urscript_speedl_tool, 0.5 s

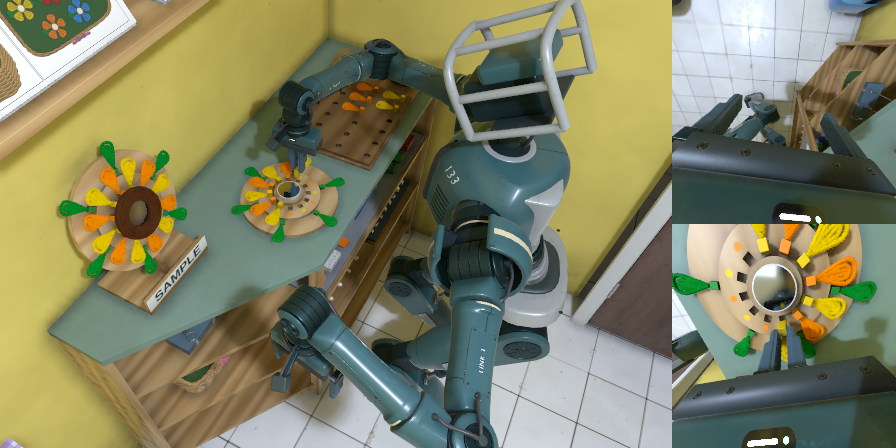R -69 969 962, -1 100 0, -92 0 39, 10. L -28 905 399, 0 100 1, -80 0 60, 110. Base. Camera 1840, 2 78 63, 100 -3 0

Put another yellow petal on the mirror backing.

speedl(in_tool([0.001, 0.000, 0.021, 0.00, 0.01, 0.00]), a=5) # right
rq_move(255) # right
speedl(in_tool([0.000, 0.000, 0.000, 0.00, 0.00, 0.00]), a=5) # left
rq_move(0) # left
set_base([0.000, 0.000, 0.000])
